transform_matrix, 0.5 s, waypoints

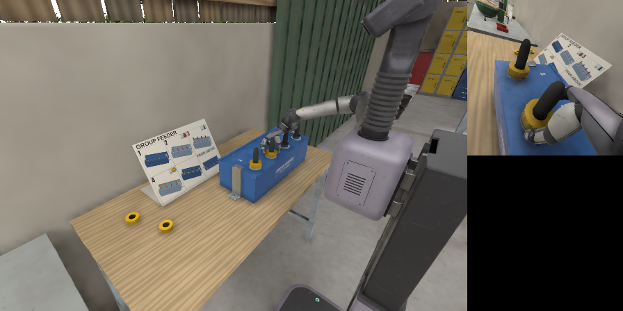R 470 -232 172, -23 30 -93, 81 59 0, 54, tips 13 5 105, 20 72 105, 6 72 105, -8 36 47. Base. Camera -24 619 713, 57 -65 -50, -76 -65 0
matrix: -0.547 0.806 -0.228 0.470 0.747 0.592 0.302 -0.232 0.379 -0.005 -0.926 0.172; gripper: 0.054; thumb: 0.013 0.005 0.105; index: 0.020 0.072 0.105; middle: 0.006 0.072 0.105; ring: -0.008 0.036 0.047
base: 0.000 0.000 0.000

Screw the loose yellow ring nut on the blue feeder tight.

matrix: -0.915 -0.160 -0.371 0.470 -0.149 0.987 -0.058 -0.228 0.375 0.002 -0.927 0.171; gripper: 0.058; thumb: 0.013 0.004 0.105; index: 0.019 0.075 0.105; middle: 0.005 0.075 0.105; ring: -0.008 0.034 0.055
